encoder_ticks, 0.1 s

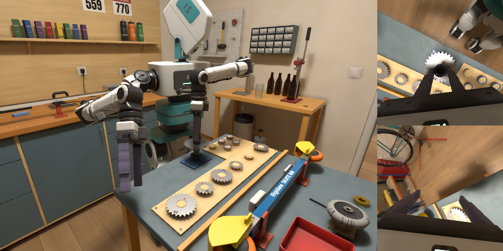R joints 48 63 -31 97 -129 89 -41, 565 -490 132, 48 -24 -84, -71 46 -53, 128. L joints 103 -8 -95 80 -77 84 -47, 383 -130 119, 1 -3 -100, -71 70 -3, 42. Torso joints 362. Base. Camera 1025 -619 481, -77 53 -36, 57 82 0
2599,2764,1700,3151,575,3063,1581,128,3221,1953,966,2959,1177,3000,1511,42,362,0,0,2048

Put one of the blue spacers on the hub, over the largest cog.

2599,2764,1701,3151,575,3062,1581,128,3219,1946,965,2945,1183,3011,1504,32,362,0,0,2048
